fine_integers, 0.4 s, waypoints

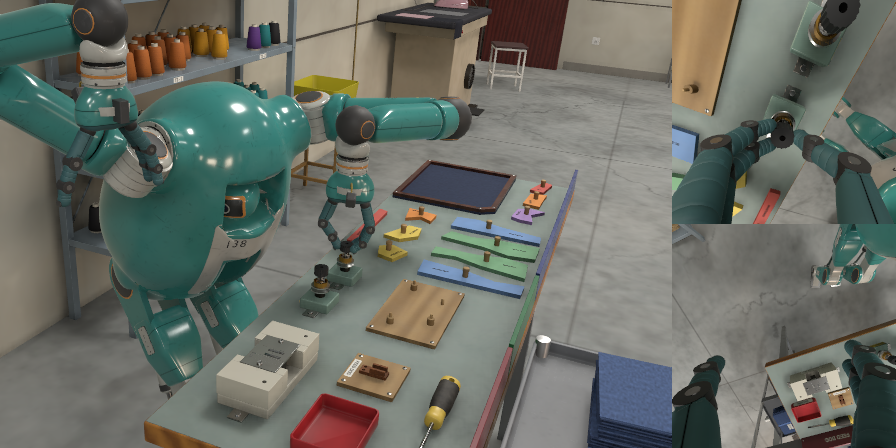R 285 -419 1127, 0 0 -100, 0 100 0, 126, tips 0 -75 146, 12 74 147, -12 74 147. L 376 28 928, 0 -1 -100, -80 -61 1, 16, tips 0 17 145, 12 -16 146, -12 -15 146. Base. Camera 1158 -962 1495, -58 71 -39, 76 65 6
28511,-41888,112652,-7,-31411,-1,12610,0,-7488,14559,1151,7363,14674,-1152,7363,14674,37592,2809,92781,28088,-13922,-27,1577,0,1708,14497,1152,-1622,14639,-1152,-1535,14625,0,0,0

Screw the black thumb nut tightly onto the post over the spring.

28509,-41918,112641,-9,-31410,-4,12610,0,-7487,14559,1151,7361,14675,-1152,7361,14675,37598,2874,92807,19000,-24920,87,153,0,562,14058,1152,-628,14283,-1151,-585,14260,-8,10,-1
